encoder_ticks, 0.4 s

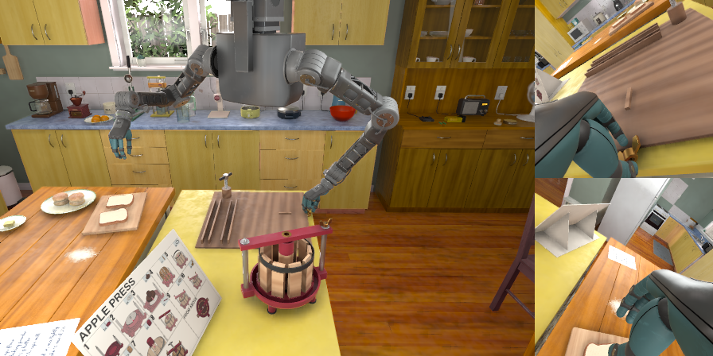R joints -33 48 28 128 61 -64 -8, 391 -398 1202, 1 1 -100, 94 34 1, 36, tips 15 22 124, 24 72 126, 6 72 125, -10 40 66. L joints -42 56 -62 94 74 38 -55, -51 239 882, 7 -6 -100, -77 63 -9, 12, tips 15 -27 124, 15 -66 125, 6 -43 74, -10 -40 66. Torso joints 739. Base. Camera 1208 697 1692, -79 -43 -44, -48 88 0
1671,2596,2366,3502,2740,1323,1955,36,15,22,124,24,72,126,6,72,125,-10,40,66,1574,2681,1337,3123,2887,2484,1421,12,15,-27,124,15,-66,125,6,-43,74,-10,-40,66,739,0,0,2048

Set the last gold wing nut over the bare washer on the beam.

1671,2596,2366,3502,2740,1323,1956,36,15,22,124,23,73,126,6,72,125,-10,40,66,1576,2679,1336,3119,2885,2484,1423,5,15,-32,124,16,-62,125,6,-44,74,-10,-40,67,739,0,0,2048
